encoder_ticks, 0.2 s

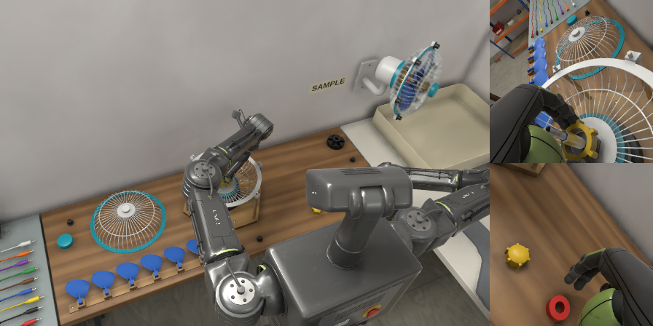R joints 92 89 -121 128 48 -35 38, 368 -322 36, 0 0 -100, 94 34 0, 51, tips 15 14 124, 23 80 125, 6 80 125, -10 40 66, -21 39 59. L joints 91 -3 -101 58 81 -115 156, 525 48 127, 2 1 -100, 14 -99 -1, 40, tips 16 -18 124, 22 -73 126, 7 -74 125, -10 -43 56, -22 -42 51. Torso joints 403. Base. Camera -281 403 1222, 58 -31 -76, -41 -91 6
3095,3061,671,3500,2589,1651,2483,51,15,14,124,23,80,125,6,80,125,-10,40,66,-21,39,59,3088,2015,895,2706,2975,738,3822,40,16,-18,124,22,-73,126,7,-74,125,-10,-43,56,-22,-42,51,403,0,0,2048

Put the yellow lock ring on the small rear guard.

3095,3061,671,3500,2590,1651,2483,51,15,14,124,23,80,125,6,80,125,-10,40,67,-21,39,59,3086,2014,894,2704,2973,739,3821,25,18,-49,115,23,-59,122,5,-57,120,-10,-43,56,-21,-41,51,403,0,0,2048
